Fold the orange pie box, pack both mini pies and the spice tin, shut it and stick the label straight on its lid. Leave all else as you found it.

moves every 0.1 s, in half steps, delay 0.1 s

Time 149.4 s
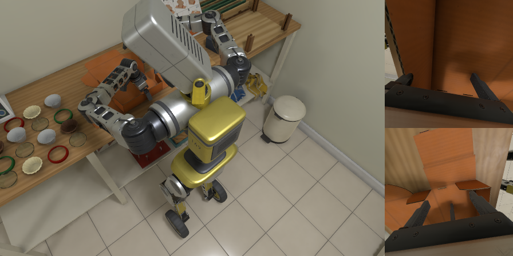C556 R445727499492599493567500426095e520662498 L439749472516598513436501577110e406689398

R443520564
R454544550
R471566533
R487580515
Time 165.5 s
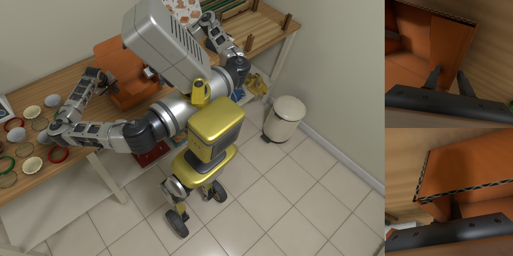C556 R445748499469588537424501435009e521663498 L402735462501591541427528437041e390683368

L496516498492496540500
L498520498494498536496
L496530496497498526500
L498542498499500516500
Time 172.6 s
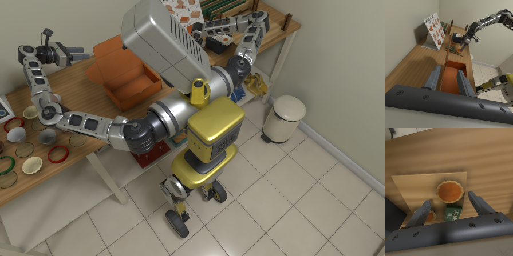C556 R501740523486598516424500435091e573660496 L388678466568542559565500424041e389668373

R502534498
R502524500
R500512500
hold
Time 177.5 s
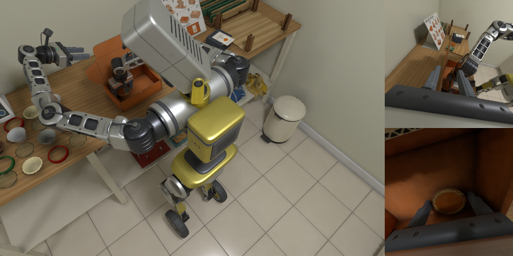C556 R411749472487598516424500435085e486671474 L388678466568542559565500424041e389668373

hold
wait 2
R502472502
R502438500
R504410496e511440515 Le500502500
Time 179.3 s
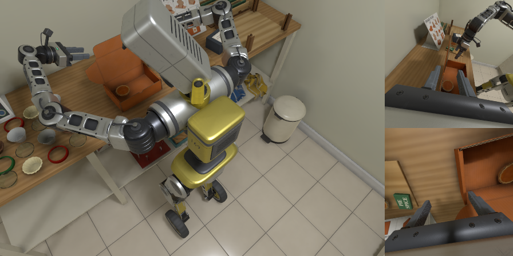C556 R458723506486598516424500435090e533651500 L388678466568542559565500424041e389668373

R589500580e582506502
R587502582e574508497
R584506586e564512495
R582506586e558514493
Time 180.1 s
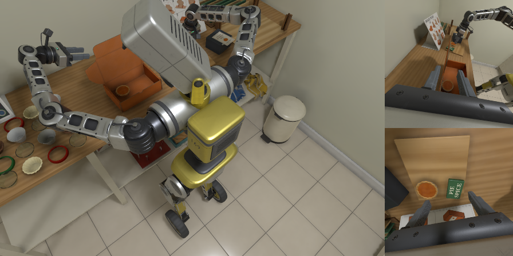C556 R497724543486598516424500435090e564656498 L388678466568542559565500424041e389668373

R565526567
R538538542
R513544515
R502530502
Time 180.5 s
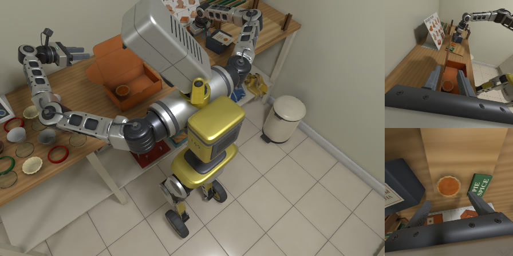C556 R508731555486598516424500435090e567659498 L388678466568542559565500424041e389668373

R500512500
hold
hold
hold
R498520498
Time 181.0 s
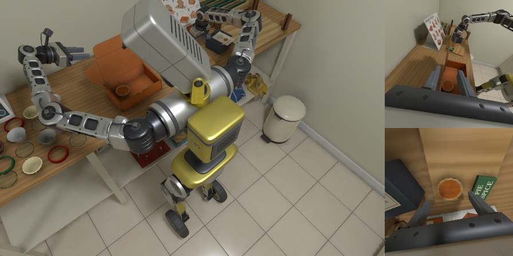C556 R508734555486598516424500435090e566661498 L388678466568542559565500424041e389668373

R498540496
R500544496
R500538496
R500530496
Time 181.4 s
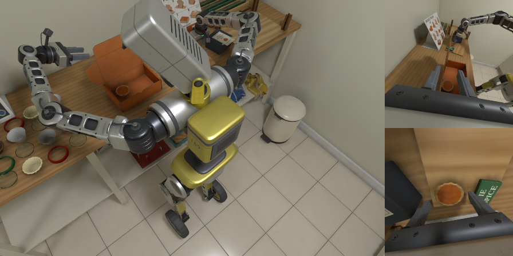C556 R508741554486598516424500435090e565663498 L388678466568542559565500424041e389668373

R500524498
R500512500
R500504500
hold
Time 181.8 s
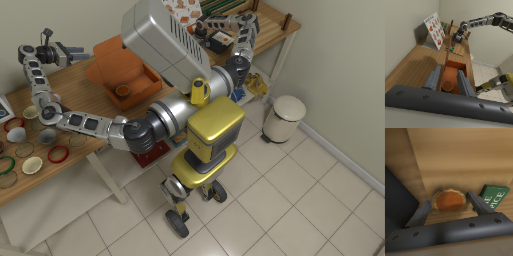C556 R508746554486598516424500435090e564665499 L388678466568542559565500424041e389668373

R498500500498500500497
R498500500498500500496
R500500500
R502500500502500500497
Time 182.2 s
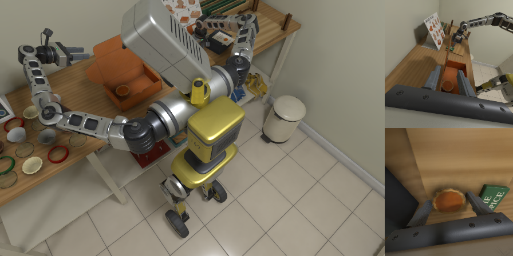C556 R508746553486598515424500435086e564665499 L388678466568542559565500424041e389668373

hold
R500500500500500500497
hold
R500500500500500500497
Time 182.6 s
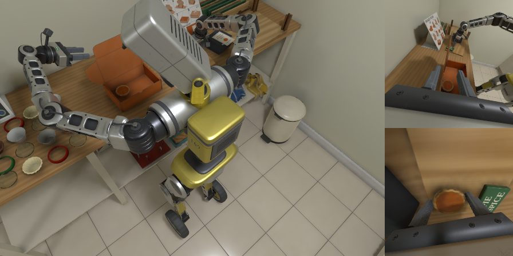C556 R508746553486598516424500435080e564665499 L388678466568542559565500424041e389668373

hold
R500500500500500500497
hold
hold
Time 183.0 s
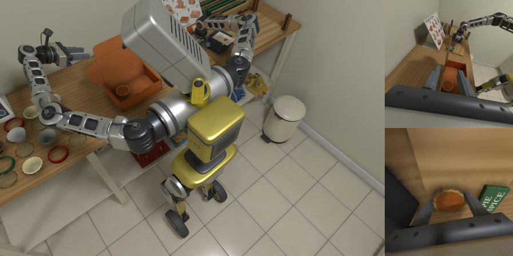C556 R508746553486598516424500435075e564665499 L388678466568542559565500424041e389668373

hold
R498500500500500500497
R498500500500500500496
R500500500500500500509
R502500500500500500497
R502500500500500500496
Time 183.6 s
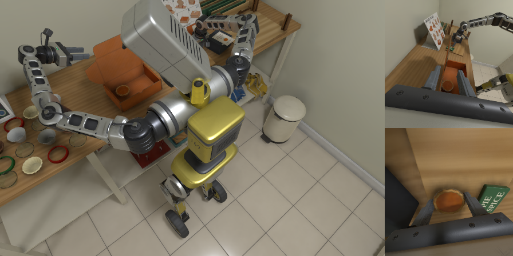C556 R508746553486598516424500435073e564665499 L388678466568542559565500424041e389668373

R500500500500500500509
R500500500500500500497
hold
R500500500500500500509
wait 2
R498474500e502484500 Le500502500
R494446496
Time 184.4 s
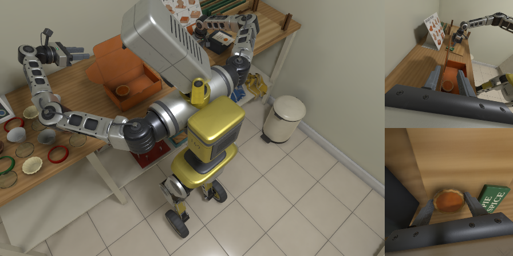C556 R508746553487598516424500435073e564665499 L388678466568542559565500424041e389668373

R473436473
R448442446
R427454427
R414464416e470478507
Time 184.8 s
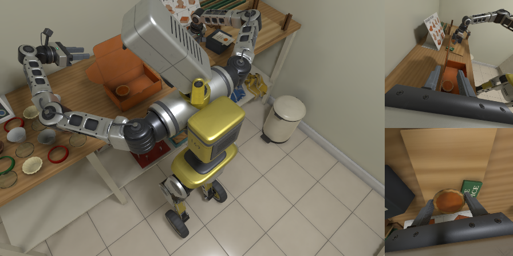C556 R500733545486598516424500435073e566660498 L388678466568542559565500424041e389669374

R412472412e458474508
R414474412e450474508
R412474410
R410472412
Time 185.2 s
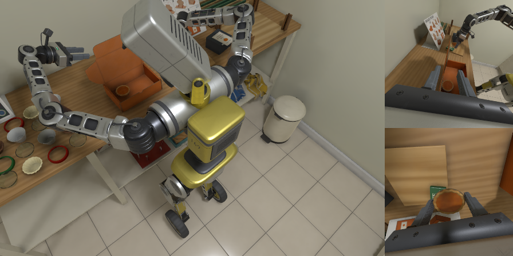C556 R480726526487598516424500435073e557655500 L388678466568542559565500424041e389668373

R408480416
R405490418e410482496
R401498420e400486490
R399500422e397496484
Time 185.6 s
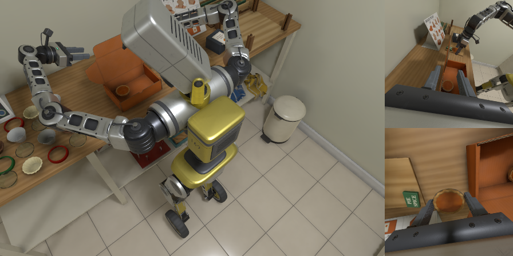C556 R459723507487598516424500435073e539651500 L388678466568542559565500424041e389668373

R399502420e397502476
R401506424e399506468
R416528442e409518466
R439556465
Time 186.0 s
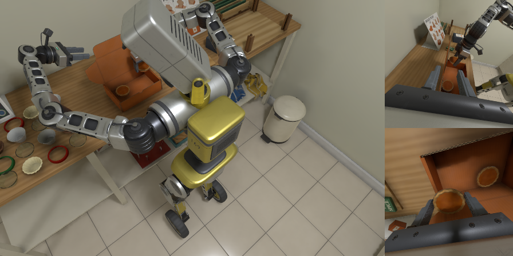C556 R435725489487598516424501435073e511652493 L388678465568542559565500424041e389668373

R464576490
R484582507
R494570510
R500552504
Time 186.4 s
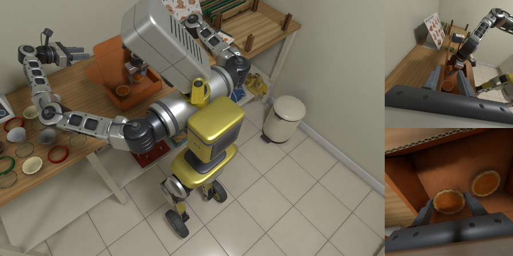C556 R430740489487598516424500435073e505661491 L388678466568542559565500424041e389668373

R502536502e494512498
R502526500e492508496
R500512500
R500504500500500500512
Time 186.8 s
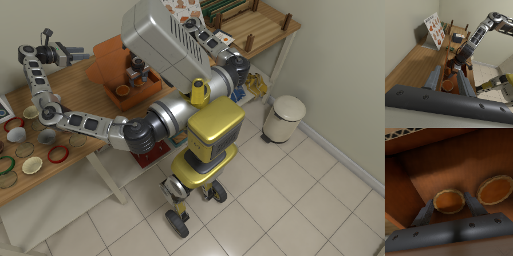C556 R430748489486598516424500435073e503665490 L388678466568542559565500424041e389668373

hold
hold
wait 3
R500472500
R502438500
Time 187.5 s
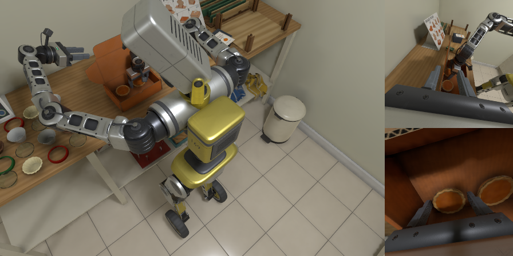C556 R430748489486598516424500435085e503665490 L388678466568542559565500424041e389668373

R506406494
R516394495498496498505e530440511
R541418518498484496500e551448520
R570454545496468494500
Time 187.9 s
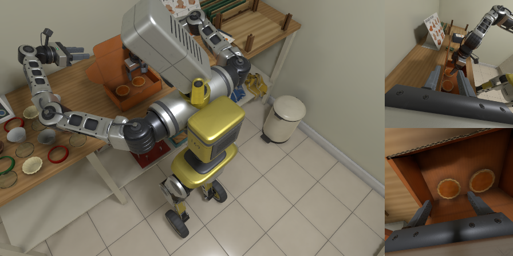C556 R432729488486598515425500434090e508655492 L388678466568542559565500424041e389668374

R589480564494458492500
R599492574494452492500
R601496576494450492500e597502522
R599498576494450492505
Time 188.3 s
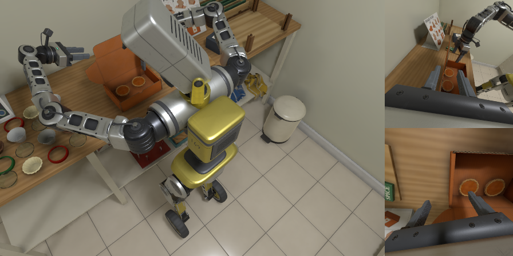C556 R450723501488599508447501415090e528653499 L388678466568542559565500424041e389668374

R590500584496448492500
R582504594498444494500
R574508603500438498500 L500500500
R565510607500436500500e522514501
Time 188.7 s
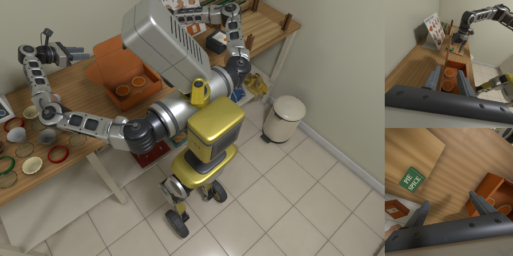C556 R473723522491600500491499400095e547657501 L388678466568542559565500424041e389669373

R558518603502440498500
R550528588502448498500
R532542553502468500500
R511546520502486500500
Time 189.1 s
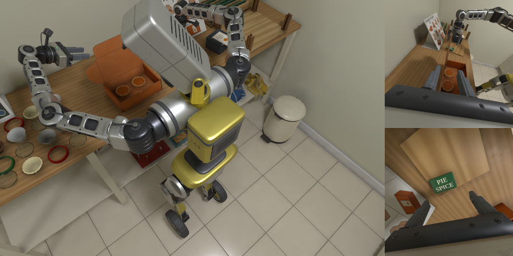C556 R484727541492600497528499404095e546660501 L388678465568542559565500424041e389668373

R500532504
hold
R498502500
hold
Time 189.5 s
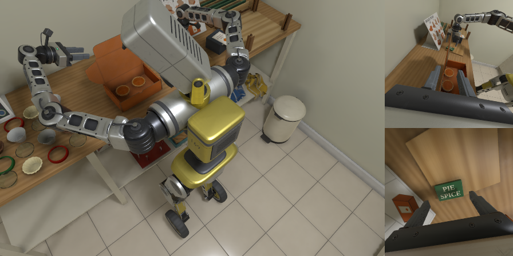C556 R486733544492600497534500406095e545664502 L388678465568542559565500424041e389668373

hold
R500522498
R498542496500498500500
R496548496
